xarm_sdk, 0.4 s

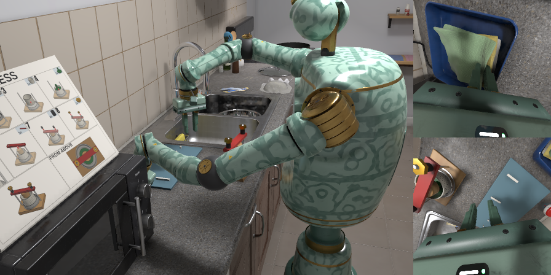R 485 -187 185, 0 0 -100, 78 63 0, 25. L 639 71 40, 40 -4 -91, -91 10 -40, 9. Base. Camera 128 1126 726, 20 -90 -39, -98 -21 -4
right.set_servo_cartesian([484.7, -187.5, 185.4, 179.9, 0.0, 128.7])
right.set_gripper_position(197)
left.set_servo_cartesian([639.4, 70.6, 39.9, -156.2, 0.1, -96.0])
left.set_gripper_position(71)
base.move(0.0, 0.0, 0.0)

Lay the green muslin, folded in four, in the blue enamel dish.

right.set_servo_cartesian([484.6, -187.5, 185.5, 179.9, 0.0, 128.7])
left.set_servo_cartesian([632.4, 71.6, 40.5, -159.2, 0.4, -95.6])
left.set_gripper_position(90)
base.move(0.0, -0.1, 0.0)
